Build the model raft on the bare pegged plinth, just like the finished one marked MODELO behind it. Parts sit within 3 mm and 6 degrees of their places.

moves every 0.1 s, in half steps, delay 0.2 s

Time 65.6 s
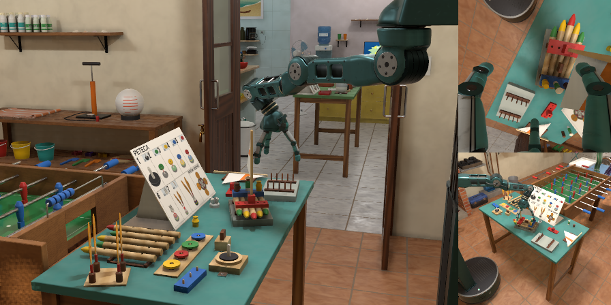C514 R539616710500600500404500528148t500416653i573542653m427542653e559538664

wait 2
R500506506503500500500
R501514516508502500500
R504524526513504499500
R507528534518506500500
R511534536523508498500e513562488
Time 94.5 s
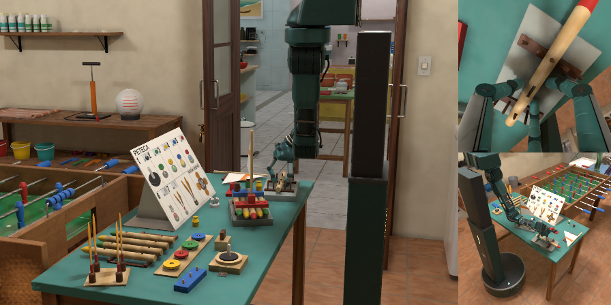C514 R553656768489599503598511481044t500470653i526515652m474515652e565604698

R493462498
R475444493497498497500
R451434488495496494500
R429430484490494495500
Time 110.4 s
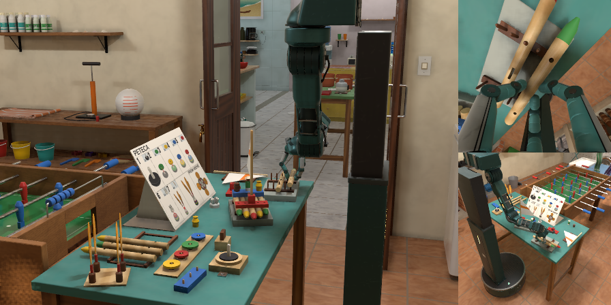C514 R564650766490600501598510482021t500476653i514508650m486508651e569603699

R500510500i498492498m503492498
R500510500i498492498m503492497
R500512500i498492498m503492497
R500512500i498492498m503492497
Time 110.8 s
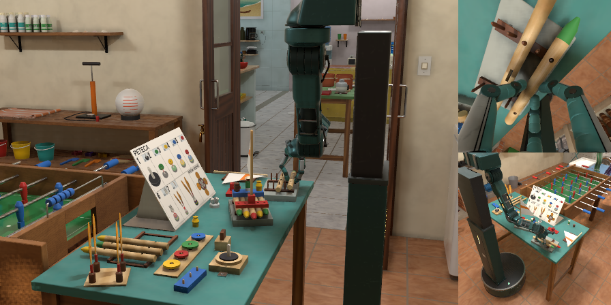C514 R564653766490600501598510482021t500476653i514508650m486508651e569603699

R499510499i498492497m503492497
R499508499i498492497m502492497
R500504500i498492497m502492497
Ri498492498m502492497
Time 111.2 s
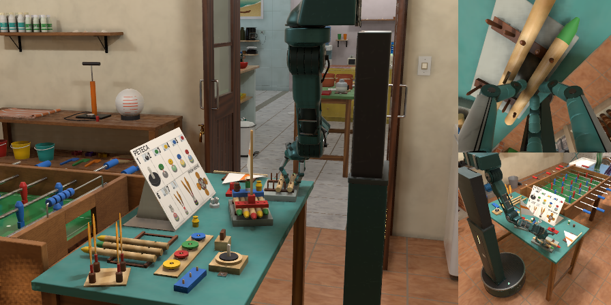C514 R564655766490600501598510482021t500476653i514508650m486508651e569603699

Ri498492498m502492498
Ri498492498m503492498
Rt500508497i499496499m501496499
Rt500499500i500500499m500500499
Ri501500500m499500500
Rt500499500i502501500m498501500
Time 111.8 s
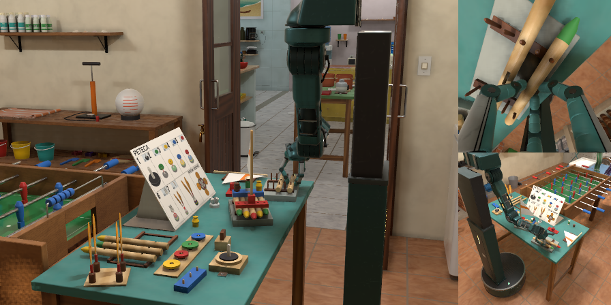C514 R564656766490600501598510482021t500476653i514508650m486508651e569603699

R497500500t500499499i502501500m498501500
Rt500498499i503502500m497502500
Rt500495499i508505501m491505501
Rt500497500i510506502m489507502
Rt500499500i509505502
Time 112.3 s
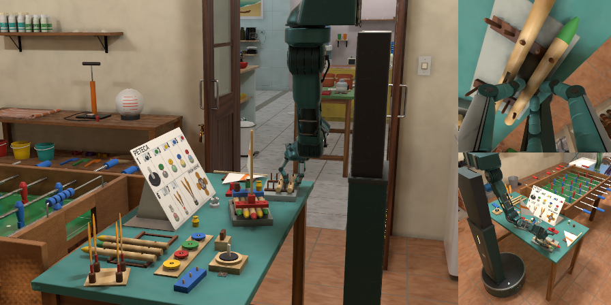C514 R564656766490600501598510482026t500473653i516509650m484509650e569603699

Ri504502502m496502501
hold
R500500500
R499500501
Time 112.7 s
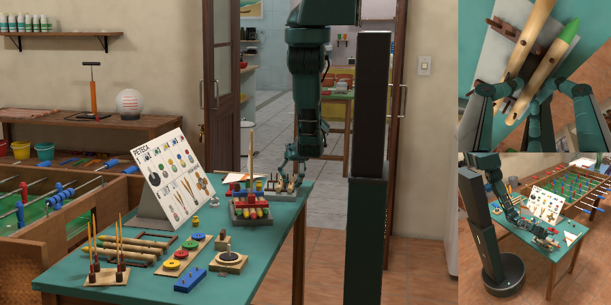C514 R564656766490600501598510482043t500470652i526515652m474515652e569603699

hold
R497500500
R497500500
hold
hold
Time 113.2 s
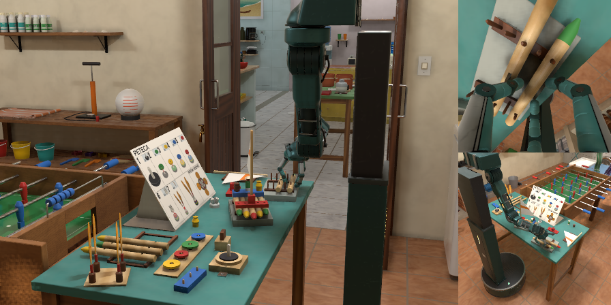C514 R563656766490600501598510482043t500470652i526515653m474515652e569603699

R499488499
R499470499
R485452498501498501500
R463436495501496501500
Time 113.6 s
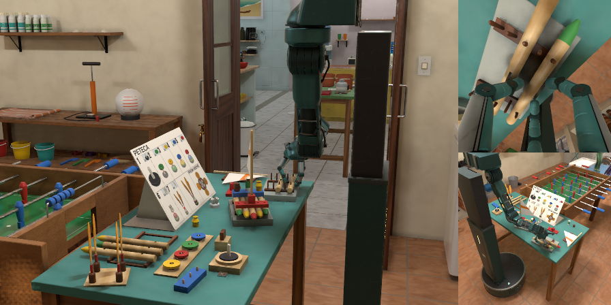C514 R563654766490600501598510482043t500470652i526515653m474515652e569603699

R439432493500494503500
R421434490496492504500
R407440489490490507500
R401446492487490506500
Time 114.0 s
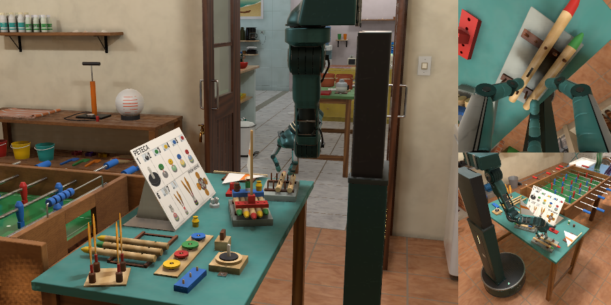C514 R554641765489599501598511485043t500470652i526515653m474515652e566603699

R398452492484488506500
R399458489480488505500
R395462485480486505500
R395464482479486503500
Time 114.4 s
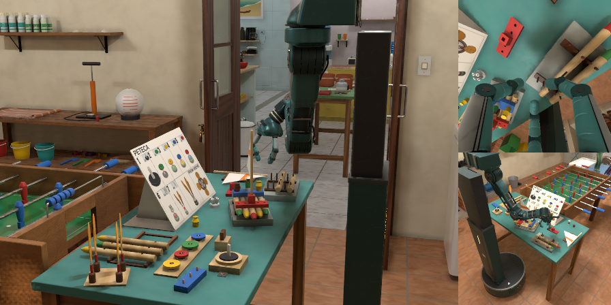C514 R533630762486599490599513492043t500470652i525515653m474515652e560601704

R396464478480486502500
R397462475479486500500
R398464468480486499500
R400464464479486497500
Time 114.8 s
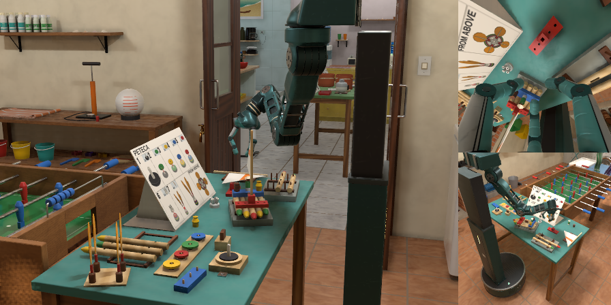C514 R511623757487596474599513500043t500470652i525515653m474515652e550595711

R400464458480486496500
R402464454482486495500
R405466448486486494500
R408466443488486492500
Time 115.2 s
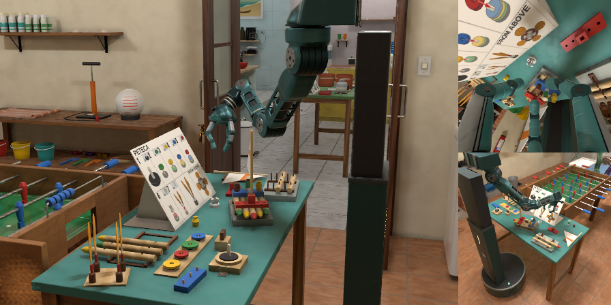C514 R491615748494591459599510508043t500470652i525515653m474515652e537588716

R411466437488486492500
R413468433490484492500
R417470429495484491500
R420472424499484490500
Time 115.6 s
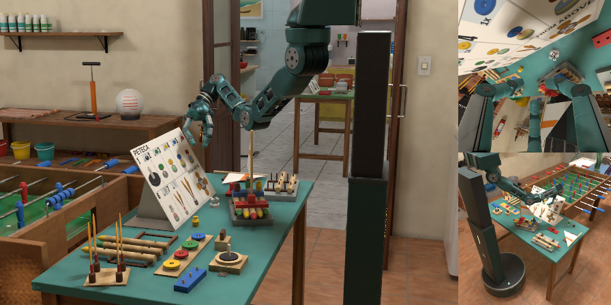C514 R472608735504587451598505518043t500470652i525515653m474515652e523582716

R425474417503482492500
R429478413505482493500
R435484407509482495500
R440490403514480498500
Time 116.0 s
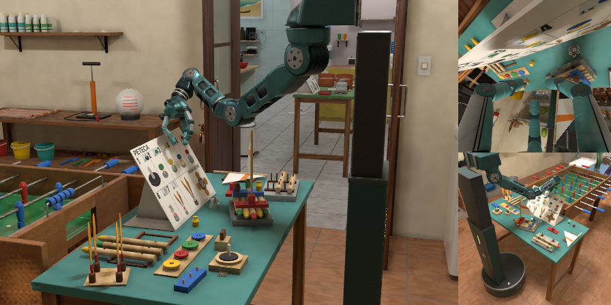C514 R457602719517586452595499531043t500470652i525515653m474515652e509577710

R447498400518478500500
R453506397521476503500
R460516393521474505500
R472526391519472510500
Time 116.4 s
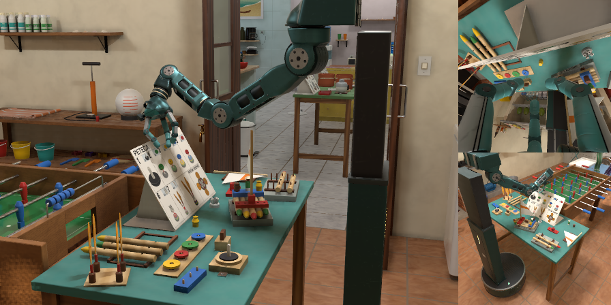C514 R446601701524590463590493542043t500470652i525515653m474515652e499576698

R484536393515470511500
R491542398511468509500
R494550401508468509500
R495558402505468509500
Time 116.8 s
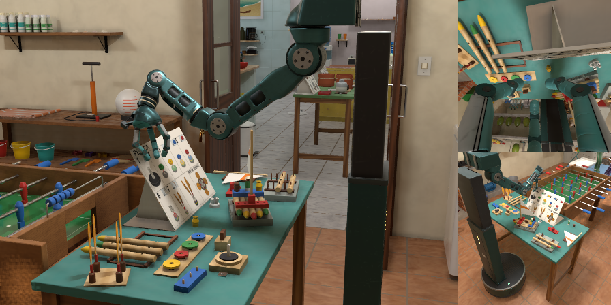C514 R440607676524596483579491561043t500470652i525515653m474515652e495581681

R494564406501466510500
R489566410499466511500
R483568413499470511500
R478572415498472513500
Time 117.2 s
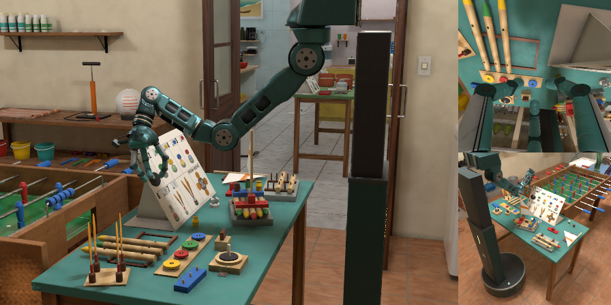C514 R439619656521597491562494578043t500470652i525515653m474515652e498588669

R475572418499472514500
R472574421499474517500
R470572428500478518500
R471568435503480519500
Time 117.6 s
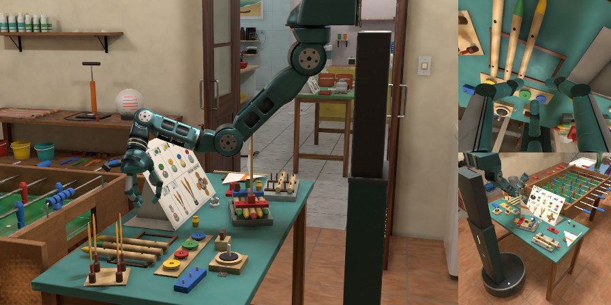C514 R435634639513599495545498590043t500470652i525515653m474515652e499590660

R475556445503484516500
R481542461504488513500
R487526477501492510500
hold
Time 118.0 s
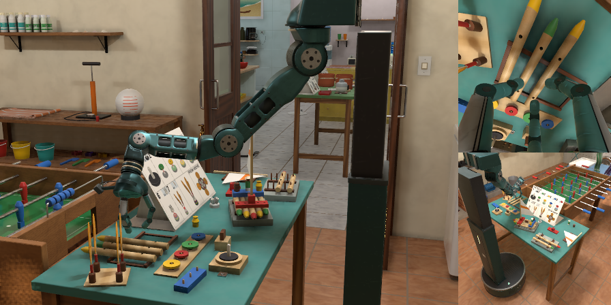C514 R429648626503600498532501595043t500470652i525515653m474515652e499589652

hold
hold
hold
R500500500
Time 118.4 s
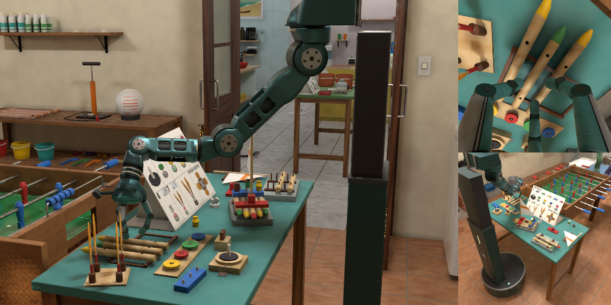C514 R428650624500600498530502596043t500470652i525515653m474515652e498588651

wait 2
R500516500501500499500
R500532500503500500500
R500540500503500500500
R500540500
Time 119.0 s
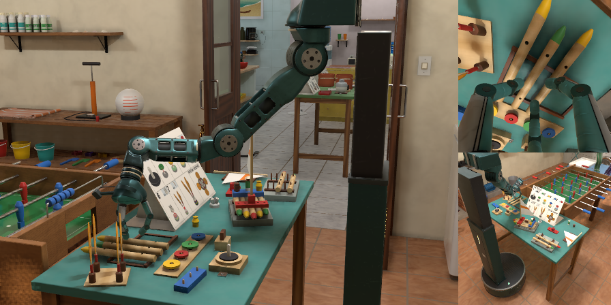C514 R428651624500600499530501595043t500470652i525515653m474515652e498588651

R499536499
R500528500
R500514500
hold
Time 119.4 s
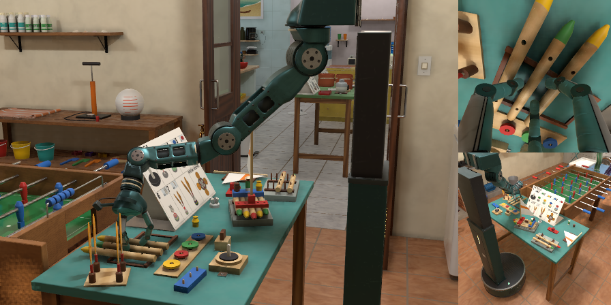C514 R428660624500600500530500595043t500470652i525515653m474515652e496586650

R500500500
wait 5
Rt500505500i495497500m504498500
hold
Rt500505500m504498500
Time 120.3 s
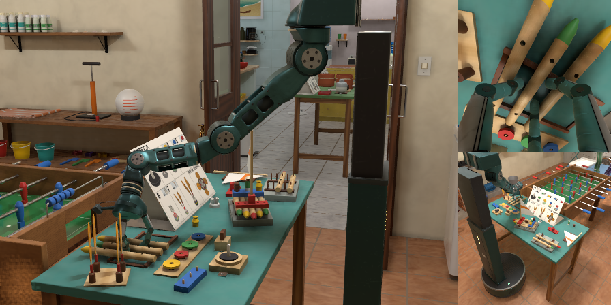C514 R428661624500600500530500595043t500470652i525515653m474515652e496586650

Rt500505500i495497500m504498500
Rt500505500i495497500m504498500
Rt500500501m504498500
Rt500499500i500500499m504497500
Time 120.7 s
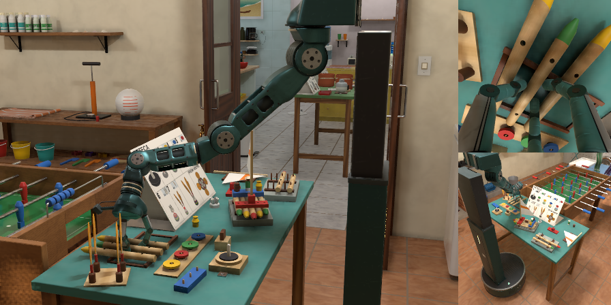C514 R428661624500600500530500595032t500476652i521512653m478513652e496586650

Rm505497500
Rm505497500
Rm505497499
Rt500504499i498499500m503498499
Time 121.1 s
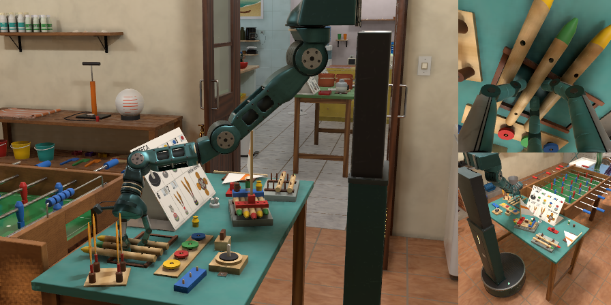C514 R428661624500600500530500595029t500475653i519511652m482511653e496586650

Rt500508497i493496497m507496496
Rt500513495i488493494m511493493
Rt500513495i488493494m513492493
Rt500513494i491495496m511493494
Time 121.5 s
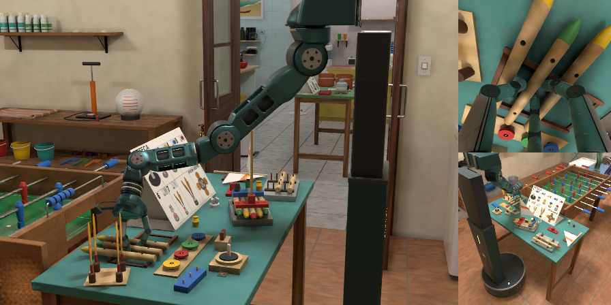C514 R428661624500600500530500596026t500475653i518510652m484509653e496586650

Rt500513495i495496498m509494496
Ri496497498m506495496
Ri496497498m506495496
Rt500514494i496496498m506494496
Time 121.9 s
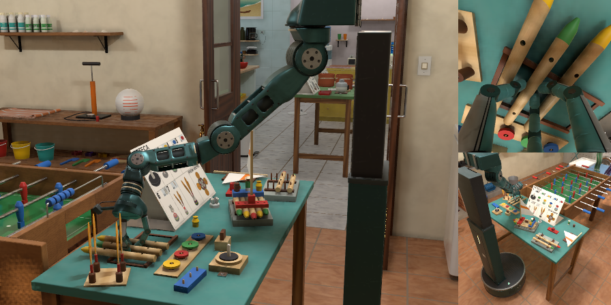C514 R428661624500600500530500595019t500475653i513507650m488507650e496586650

R500490500i497496498m506494496
R500472500i497495498m505493496
R501454501i497495498m505493497
R500444500i497495498m505493497
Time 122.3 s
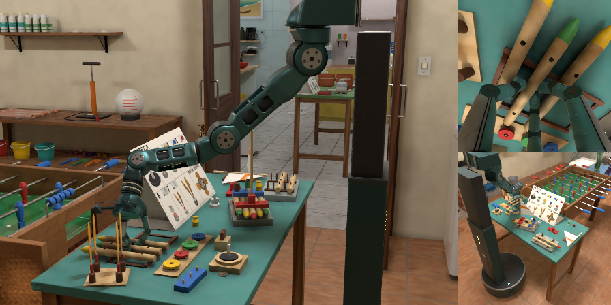C514 R428661624500600500530500596019t500475653i513508650m488507650e496586650

R500454500i498494498m504492497
R500476500501500499500i498494498m504492496
Ri498494498m504492496
Ri498494498m504492496
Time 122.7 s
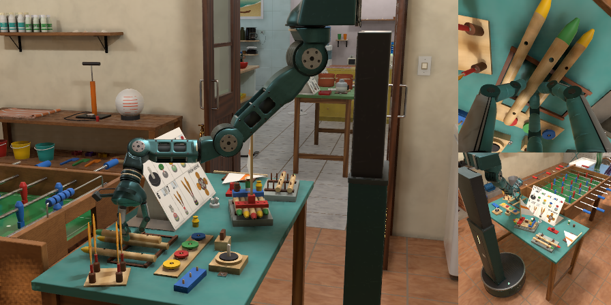C514 R428651624500600500530500595019t500475653i513508650m488507651e498588651

Ri499494498m503491497
R500492506t500515494i499494499m503491497
R498476518i499494499m503491497
R497456535501502501500i499494499m503491497
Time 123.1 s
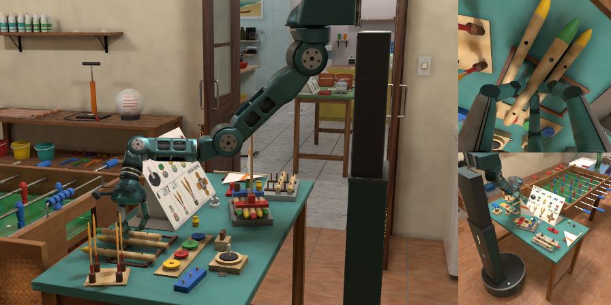C514 R428650624500600500530499595019t500475653i513508650m488507650e498588650

R495436548i499493498m503491497
R494422556500504500500i500493498m503491497
R493410561499506499500i500493498m502491497
R494404562497508497500i500493498m502491497
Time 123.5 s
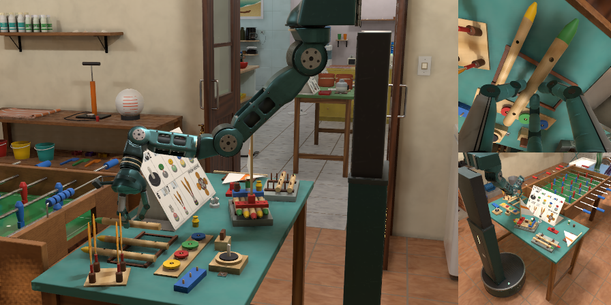C514 R427642630499600501530499595020t500475653i513508650m488507651e498589653

R494402562493510495500i500493499m502491498
R494402562489510494500t500515493i500493499m502491497
R498404564486510494500i500493499m503491497
R499406568485512495500i500493499m503491497
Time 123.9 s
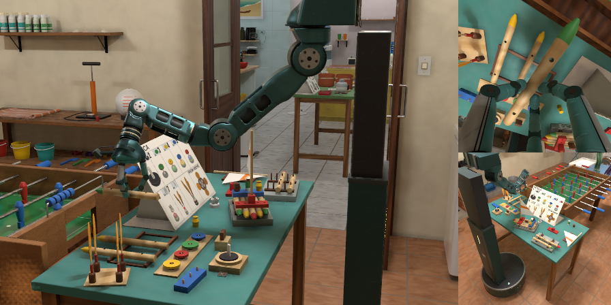C514 R425622643501600498536502593020t500475653i513508650m488507651e494585660

R502412574483512496500i500493498m503491497
R509420581483512499500i500493498m503491497
R514428590482512500500i500493498m503491497
R519438596483512502500i500493499m503491497
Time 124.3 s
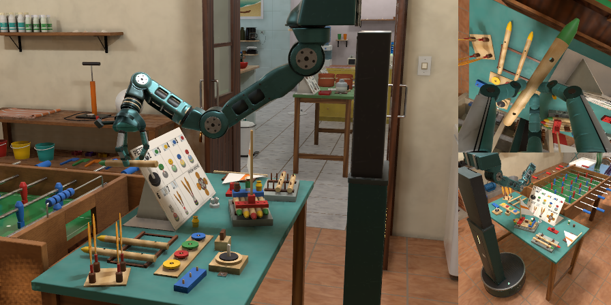C514 R425603656503599487543510590020t500475653i514508650m488507651e489577671

R525448599484512506500i501493499m503491497
R532458601485514508500i500493499m503491497
R537468604487514509500i500493499m503491497
R543474604488514511500i500493499m503491497
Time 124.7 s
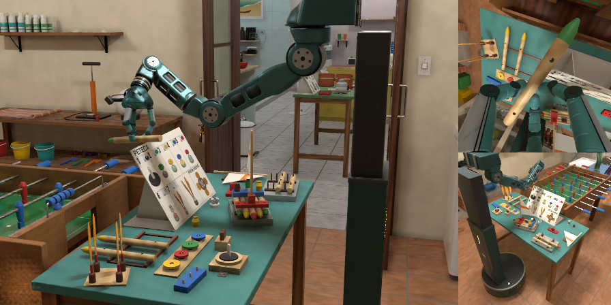C514 R428589676499597475550522583020t500475653i514508650m488507651e490572685

R550482603491516511500i500493499m503491497
R556490601494518511500i500493499m503491497
R560496597495518512500i500493498m503491497
R565500593497518511500i500493498m503491497
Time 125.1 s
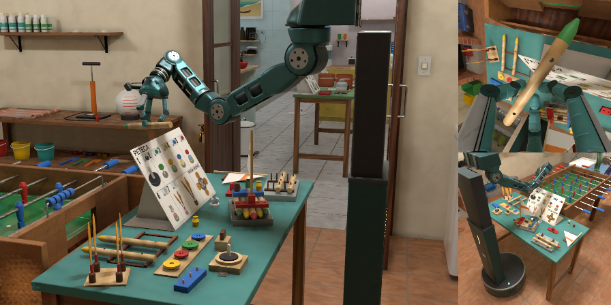C514 R436583697489594467557534575020t500475653i514508650m488507651e498573700

R569506591498520510500i500493498m503491497
R573514587501522507500i500493499m503491497
R576520582504522507500i500493499m503491497
R580526576505524506500i500493499m503491497
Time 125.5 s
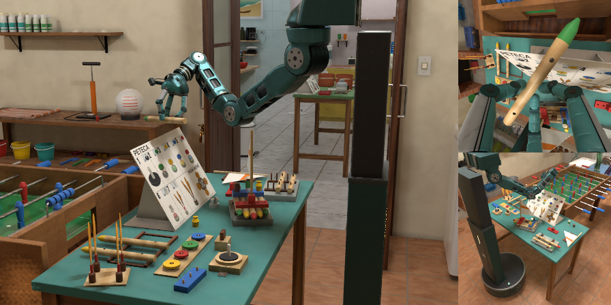C514 R449583718476591466564541565020t500475653i514508650m488507651e510577710

R583532571507526502500i500493499m503491497
R584538564509528498500i500493499m503491497
R585546558510530496500i500493499m503491497
R585552553512530492500i500493498m503491497
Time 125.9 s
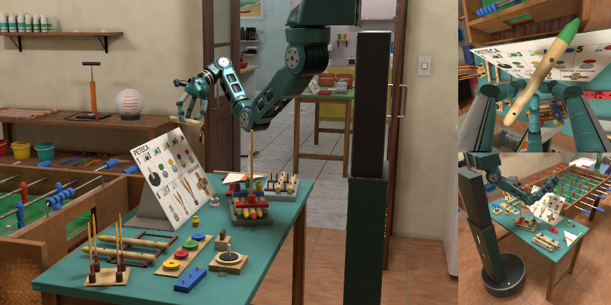C514 R465588735467591474572542555020t500475653i514508650m488507651e524584715

R585556547511532488500i500493498m503491497
R584558543511532485500i500493498m503491497
R586560538511532482500i500493499m503491497
R586560536510532481500i500493499m503491497
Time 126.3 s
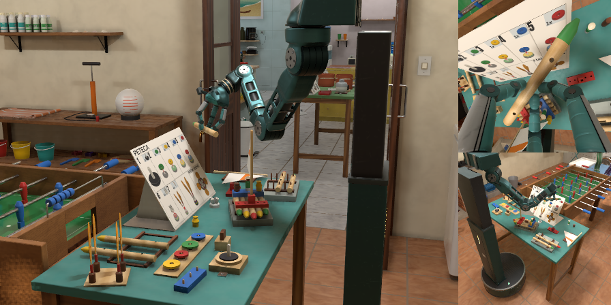C514 R482599747467594489585535540020t500475653i513508650m488507651e536591712

R586562533507532481500i500493499m503491497
R586562530505530482500i500493499m503491497
R586564530502528482500i500493499m503491497
R586564530501526483500i500493499m503491497
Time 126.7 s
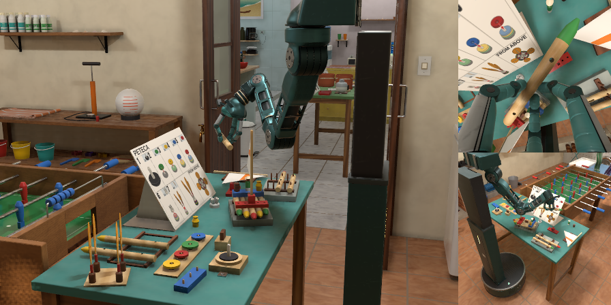C514 R501612756478597501595521521020t500475653i514508650m488507651e545598707

R588566529501524486500i500493498m503491497
R585568528499522490500i500492498m503491497
R585570528496520493500i500493498m503491497
R581568527496518496500i500493499m503491497
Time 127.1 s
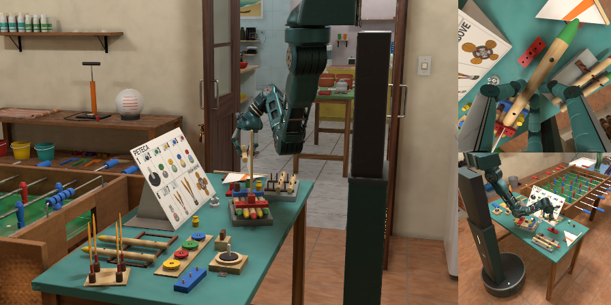C514 R519626762490599506599510502020t500475653i514508650m488507651e552602702

R574566525496516501500i500493499m503491497
R560556519497514503500i500493499m503491497
R545540514497510503500i500493499m503491497
R526524508499506501500i500493499m503491497
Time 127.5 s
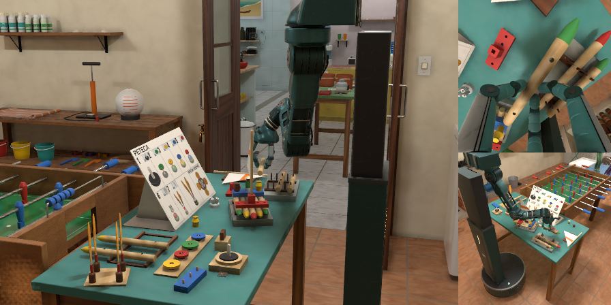C514 R536640768493600503599508488020t500475653i514508650m488507651e558603701

R510510505i500492498m503491497
R503502500i500492498m503491497
Ri500492498m503491497
Ri500493499m503491497
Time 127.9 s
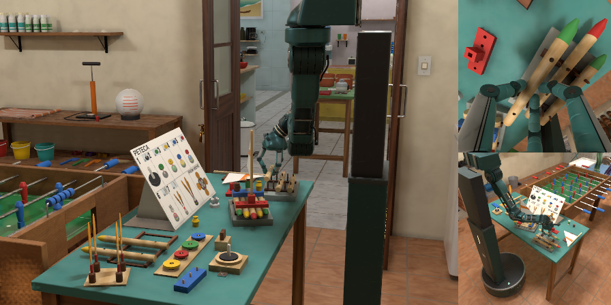C514 R542646771491600502598509483020t500475653i514508650m488507651e561602702

Ri500493499m503491497
Ri500493499m503491497
Ri500492498m503491497
Ri500492498m503491497
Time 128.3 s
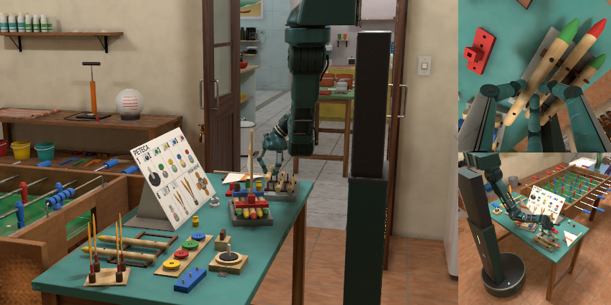C514 R543646770492600502598509483020t500475653i514508650m488507651e561602701

Ri500492498m503491497
Ri500493499m503491497
Ri501493499m503491497
R499502501i500493499m503491497
